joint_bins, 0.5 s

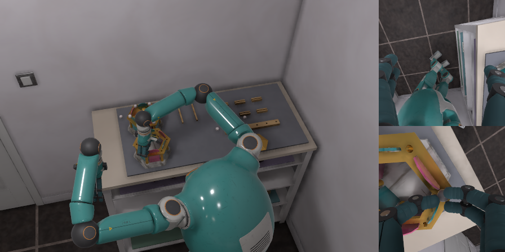R joints 120 36 -82 92 -75 84 142, 454 32 119, -1 2 -100, -47 88 2, 5, tips 0 -12 129, 12 10 129, -12 10 130. L joints 124 101 -69 115 -59 110 4, 353 340 287, 0 1 -100, 73 -69 -1, 126, tips 0 75 145, 12 -74 147, -12 -74 147. Torso joints 436. Base. Camera -521 710 1682, 46 -46 -76, -69 -72 1

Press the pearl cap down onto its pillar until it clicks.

126 127 127 129 126 126 129 4 128 129 127 128 127 128 128 126 127 129 128 128 127 128 129 128 255 128 128 128 128 128 128 128 128 128 127 128 128 128
